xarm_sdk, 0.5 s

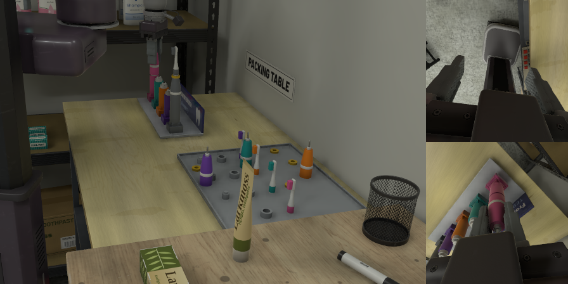R 540 -260 147, 0 1 -100, 96 -28 0, 24. L 335 104 326, 0 0 -100, 0 -100 0, 94. Base. Camera -1050 -503 549, 92 3 -39, 5 -100 5
right.set_servo_cartesian([540.1, -260.2, 147.1, -179.8, -0.3, 73.7])
right.set_gripper_position(213)
left.set_servo_cartesian([334.7, 103.5, 326.4, -180.0, 0.1, 0.0])
left.set_gripper_position(850)
base.move(0.0, 0.0, 0.0)

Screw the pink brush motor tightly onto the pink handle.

right.set_servo_cartesian([540.0, -260.0, 147.0, -179.9, -0.4, 10.1])
right.set_gripper_position(0)
left.set_servo_cartesian([334.9, 103.6, 326.4, -179.9, 0.1, 0.0])
base.move(0.1, 0.1, 0.0)
